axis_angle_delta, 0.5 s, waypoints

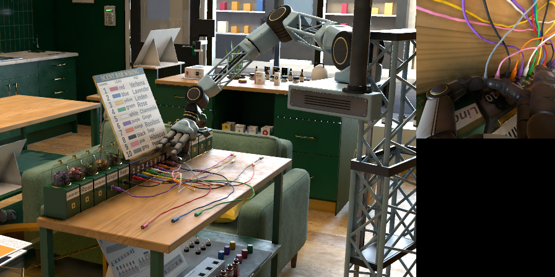R 722 194 920, -9 52 -85, -31 80 52, 5, tips 0 -16 158, 30 108 170, 0 13 161, -30 118 163. Base. Camera -1015 1937 1569, 65 -73 -22, -74 -67 2

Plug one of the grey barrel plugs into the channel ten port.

position: -0.4 -1.4 2.0; rotation: -0.53 0.60 -0.60 1.5; gripper: 1.8; thumb: 0.0 -0.6 0.0; index: 0.0 1.3 -1.0; middle: 0.0 0.6 0.0; ring: 0.0 0.5 -0.5
base: 0.0 0.0 0.0
